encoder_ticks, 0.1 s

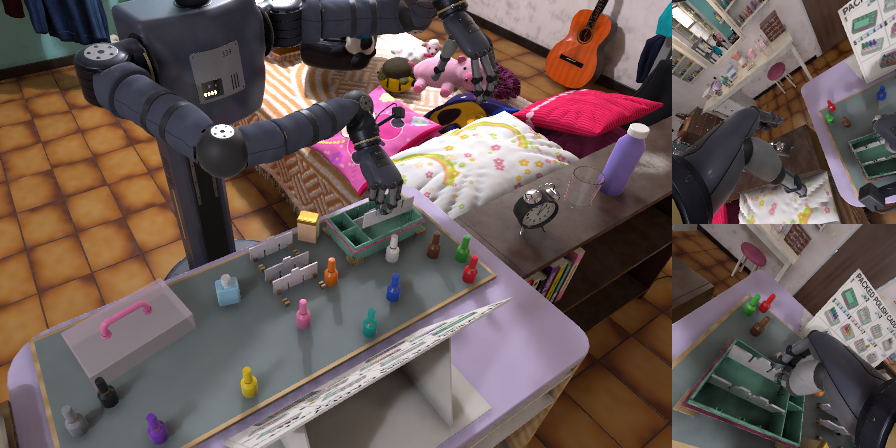R joints 83 -7 -92 82 43 -96 97, 539 128 101, 7 -6 -100, 98 -18 8, 0, tips 15 39 124, 24 53 125, 6 54 126, -10 43 56, -22 42 51. L joints 90 57 -55 102 72 -97 38, 553 302 339, 0 0 -100, -100 0 0, 96, tips 15 12 123, 21 -106 124, 4 -106 125, -13 -107 122, -28 -104 102. Torso joints 682. Base. Camera 1075 -532 831, -53 51 -68, 67 74 3
2994,1970,998,2978,2532,953,3150,0,15,39,124,24,53,125,6,54,126,-10,43,56,-22,42,51,3076,2694,1426,3211,2866,943,2482,96,15,12,123,21,-106,124,4,-106,125,-13,-107,122,-28,-104,102,682,0,0,2048

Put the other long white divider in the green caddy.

3000,1966,986,2973,2541,961,3158,0,16,48,121,23,49,124,6,50,124,-11,42,56,-22,42,51,3076,2694,1426,3211,2866,943,2482,96,15,12,123,21,-106,124,4,-106,125,-13,-107,122,-28,-104,102,682,0,0,2048
